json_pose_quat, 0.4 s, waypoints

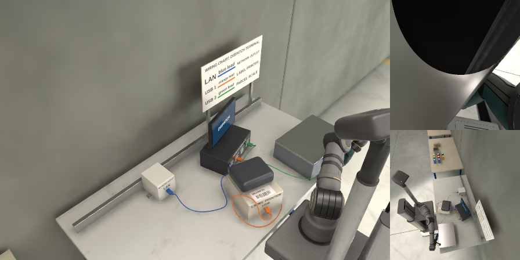R 202 -367 42, 47 87 -16, -29 -2 -96, 3, tips 8 31 104, 18 46 106, 1 48 105. Base. Camera -192 847 1219, 57 -52 -64, -70 -71 -4
{"arm": {"position": [0.202, -0.367, 0.042], "rotation": [0.643, -0.710, 0.275, -0.078], "gripper": 0.003, "thumb": [0.008, 0.031, 0.104], "index": [0.018, 0.046, 0.106], "middle": [0.001, 0.048, 0.105]}, "base": [0.000, 0.000, 0.000]}

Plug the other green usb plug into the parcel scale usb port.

{"arm": {"position": [0.212, -0.368, 0.042], "rotation": [0.644, -0.712, 0.271, -0.073], "gripper": 0.000, "thumb": [0.018, 0.069, 0.079], "index": [0.015, 0.017, 0.089], "middle": [0.004, 0.033, 0.097]}}
